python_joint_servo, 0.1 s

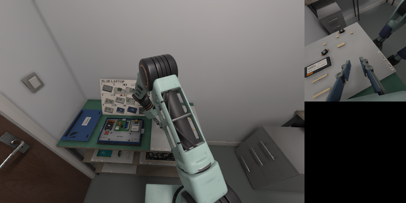R joints -27 50 -1 94 -28 64 -31, 465 72 101, -15 -57 -81, -97 25 1, 36. Torso joints 411. Base. Head 2 43. Camera 3 138 753, 73 3 -68, 3 -100 0
arm.servo_j([-0.467, 0.870, -0.023, 1.646, -0.497, 1.117, -0.540])
arm.gripper.move(0.036)
torso.move(0.411)
base.move(0.000, 0.000, 0.000)
head.move(0.035, 0.751)

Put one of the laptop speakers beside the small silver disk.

arm.servo_j([-0.480, 0.818, -0.041, 1.776, -0.612, 1.012, -0.590])
head.move(0.037, 0.751)
